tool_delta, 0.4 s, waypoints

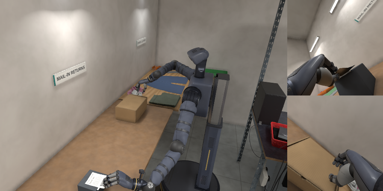R -9 731 1720, -19 98 5, -95 -20 25, 30, tips 15 24 124, 21 69 125, 4 70 125, -12 70 122, -27 72 109. L -171 851 799, -94 35 -4, 35 94 2, 0, tips 15 -39 123, 21 -51 126, 4 -51 125, -13 -49 121, -28 -49 109. Base. Camera 1742, 1 41 91, 100 -3 0

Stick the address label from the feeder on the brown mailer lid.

R500500500500500500499t500500500i500500500m500500500r500500500l500500500 L500491494500500500501t501490497i499506498m500503499r501502500l500500500 B500500500
